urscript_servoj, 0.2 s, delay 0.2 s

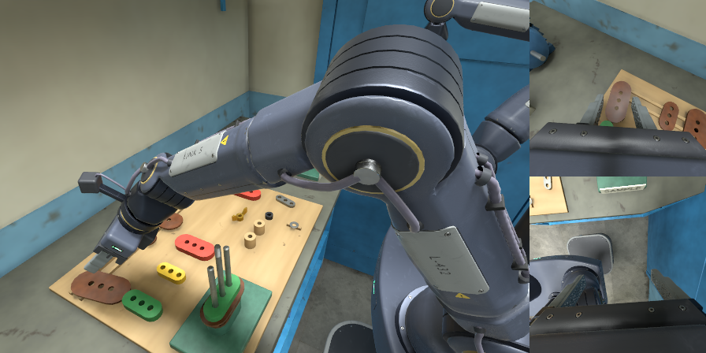R joints -3 -30 -3 113 -22 97 -2, 199 -320 288, 0 0 -100, 0 -100 0, 110. L joints 1 35 -2 89 -76 30 -104, 652 317 133, 63 29 -72, 43 -90 0, 47. Torso joints 500. Base. Camera 250 502 534, 34 -76 -56, -91 -42 2
servoj([-0.0571, -0.5317, -0.0451, 1.9701, -0.3758, 1.7009, -0.0305]) # right
rq_move(0) # right
servoj([0.0125, 0.6026, -0.0304, 1.5576, -1.3204, 0.5290, -1.8110]) # left
rq_move(147) # left
set_torso([0.500])
set_base([0.000, 0.000, 0.0000])

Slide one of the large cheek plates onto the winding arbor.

servoj([0.0830, 0.6513, 0.0040, 1.5261, -1.2790, 0.4591, -1.9478]) # left
rq_move(93) # left
set_base([0.000, 0.000, -0.0001])
